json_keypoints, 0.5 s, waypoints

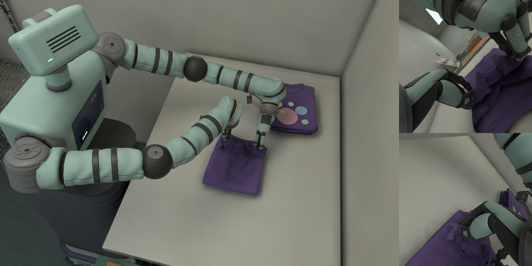R 498 169 55, -1 -29 -96, 3 96 -29, 0, tips 9 37 103, 17 45 105, 3 48 106. L 620 167 55, 0 -37 -93, 0 93 -37, 0, tips 14 -34 103, 21 -46 105, 3 -47 105. Base. Camera 592 -563 1018, -15 60 -79, 97 25 0
{"right": {"points": [499.0, 203.5, 169.4, 497.5, 159.0, 57.6, 498.1, 178.1, 51.7], "thumb": [9.4, 36.6, 102.9], "index": [17.0, 45.5, 104.9], "middle": [2.6, 47.6, 105.8]}, "left": {"points": [619.5, 211.5, 166.2, 619.5, 175.9, 51.2, 619.5, 157.3, 58.7], "thumb": [13.5, -34.0, 103.4], "index": [21.3, -46.4, 104.9], "middle": [2.7, -46.6, 104.7]}, "base": [0.0, 0.0, 0.000]}

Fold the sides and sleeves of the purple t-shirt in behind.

{"right": {"points": [499.0, 183.9, 212.9, 497.7, 140.7, 100.5, 498.4, 159.9, 94.9], "thumb": [15.9, 59.7, 90.9], "index": [16.6, 27.9, 96.0], "middle": [3.5, 36.5, 100.0]}, "left": {"points": [619.0, 192.6, 210.5, 619.0, 157.0, 95.5, 619.0, 138.4, 103.0], "thumb": [16.0, -57.7, 91.0], "index": [16.1, -30.0, 96.8], "middle": [4.4, -38.0, 100.9]}, "base": [0.0, -0.2, 0.000]}
